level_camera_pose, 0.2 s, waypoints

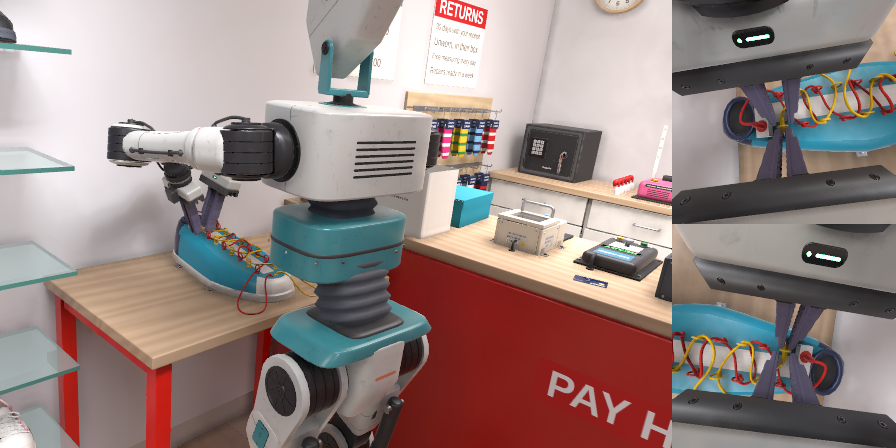R -338 470 1561, -24 97 -3, -74 -16 66, 20. L -363 473 1535, 18 90 40, 73 16 -67, 7. Base. Camera 1357, 3 26 96, 100 -10 0
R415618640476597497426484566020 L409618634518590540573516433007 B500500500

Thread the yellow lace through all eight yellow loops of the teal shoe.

R416612639475597496426483566020 L406618630518590541573516433000
